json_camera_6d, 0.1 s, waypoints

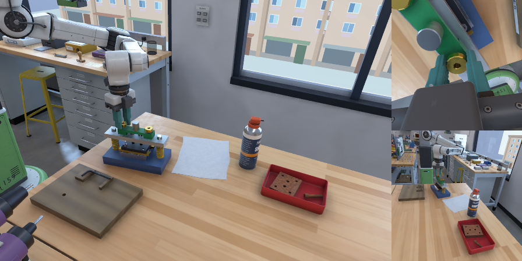R -264 -27 1017, -5 86 52, -63 38 -68, 28. Base. Camera 667, 4 -86 -51
{"arm": {"position": [-0.264, -0.027, 1.017], "rotation": [0.779, 0.355, -0.517, -0.625, 0.377, -0.683], "gripper": 0.028}, "base": [0.000, 0.000, 0.000]}

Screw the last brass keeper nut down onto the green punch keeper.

{"arm": {"position": [-0.264, -0.026, 1.017], "rotation": [0.354, 0.494, -0.794, -0.934, 0.143, -0.327], "gripper": 0.023}, "base": [-0.001, 0.000, 0.000]}
